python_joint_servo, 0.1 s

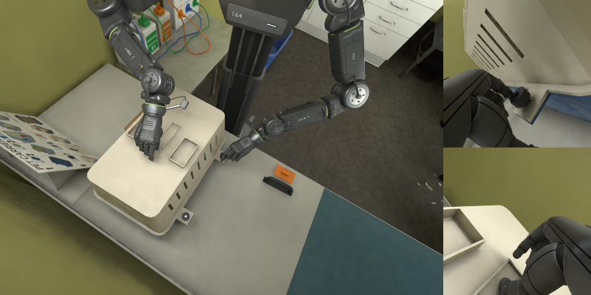R joints 58 49 -76 106 17 -54 68, 592 -170 298, 30 4 -95, 95 10 31, 18, tips 12 19 103, 12 61 105, 6 37 62, -8 34 55, -18 33 50. L joints 25 41 -69 102 -3 -23 46, 456 57 139, 31 -22 -93, -67 64 -38, 45, tips 12 -1 104, 12 -79 105, 5 -37 62, -8 -33 56, -18 -32 50. Torso joints 925. Base. Camera 823 26 903, -46 -1 -89, -27 96 12
right.servo_j([1.007, 0.854, -1.330, 1.850, 0.303, -0.951, 1.195])
right.gripper.move(0.018)
right.move_thumb(0.012, 0.019, 0.103)
right.move_index(0.012, 0.061, 0.105)
right.move_middle(0.006, 0.037, 0.062)
right.move_ring(-0.008, 0.034, 0.055)
right.move_little(-0.018, 0.033, 0.050)
left.servo_j([0.438, 0.715, -1.205, 1.774, -0.051, -0.394, 0.797])
left.gripper.move(0.045)
left.move_thumb(0.012, -0.001, 0.104)
left.move_index(0.012, -0.079, 0.105)
left.move_middle(0.005, -0.037, 0.062)
left.move_ring(-0.008, -0.033, 0.056)
left.move_little(-0.018, -0.032, 0.050)
torso.move(0.925)
base.move(0.000, 0.000, 0.000)

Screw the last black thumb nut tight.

right.servo_j([0.992, 0.851, -1.335, 1.836, 0.280, -0.936, 1.204])
right.gripper.move(0.034)
right.move_thumb(0.011, 0.002, 0.104)
left.servo_j([0.389, 0.691, -1.190, 1.817, -0.096, -0.446, 0.797])
left.move_index(0.013, -0.078, 0.105)
left.move_little(-0.018, -0.032, 0.049)
